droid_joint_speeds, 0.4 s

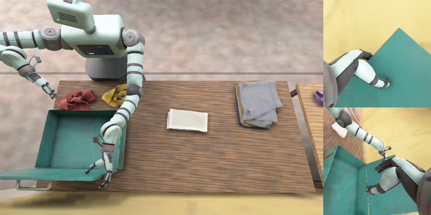R joints 113 92 -65 130 110 -57 30, 455 -142 371, 42 8 -90, 50 81 30, 52, tips 13 7 104, 18 72 106, 4 72 105. L joints 82 18 -4 55 20 -45 117, 833 118 368, 71 -70 -7, -70 -71 7, 63, tips 13 -1 105, 18 -77 105, 4 -77 105. Torso joints 181. Base. Camera 791 403 1135, -33 -1 -94, -1 100 -1

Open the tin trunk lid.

[0.00, 0.00, 0.00, 0.00, 0.00, 0.00, 0.00, 0.35, 0.000, 0.000, 0.000, 0.000, 0.000, 0.000, 0.000, 0.000, 0.000, 0.05, 0.01, -0.03, -0.16, 0.04, 0.13, -0.08, 0.21, 0.000, 0.000, 0.000, 0.000, 0.000, 0.000, 0.000, 0.000, 0.000, 0.000, 0.000, 0.000, 0.000]
